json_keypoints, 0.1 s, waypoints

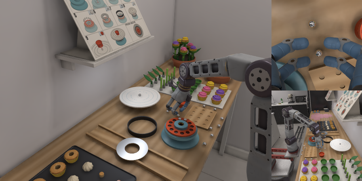R 749 -264 32, 24 -6 -97, -29 -96 -1, 23, tips 19 -20 131, 18 19 130, -18 20 130, -18 -20 131. Camera 412 624 652, 48 -74 -47, -84 -54 -2
{"arm": {"points": [720.5, -256.4, 148.4, 755.1, -243.8, 32.2, 742.9, -284.5, 31.9], "thumb": [18.6, -19.6, 130.6], "index": [18.4, 18.9, 130.3], "middle": [-18.4, 19.7, 130.4], "ring": [-18.4, -19.7, 130.5]}}

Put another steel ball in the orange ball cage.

{"arm": {"points": [718.9, -259.6, 136.5, 756.6, -247.6, 21.3, 745.1, -288.2, 21.0], "thumb": [18.6, -19.5, 130.6], "index": [18.4, 18.6, 130.6], "middle": [-18.4, 20.1, 131.0], "ring": [-18.4, -19.5, 130.5]}}
